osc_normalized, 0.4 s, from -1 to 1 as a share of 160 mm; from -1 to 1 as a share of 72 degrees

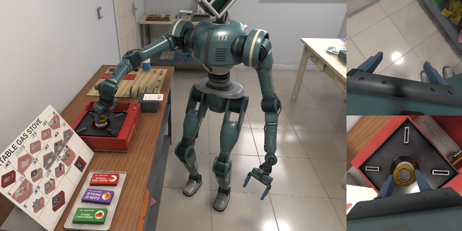R 600 -334 923, -2 -42 -91, -100 5 0, 54. L 224 370 467, 51 -17 -84, -35 -94 -2, 110. Base. Camera 1327 548 1618, -71 -46 -53, -54 84 -1

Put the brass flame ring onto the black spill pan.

[0.002, 0.001, -0.006, 0.000, 0.000, 0.000, 0.20, 0.000, 0.000, 0.000, 0.000, 0.000, 0.000, -1.00, 0.000, 0.000, 0.000]
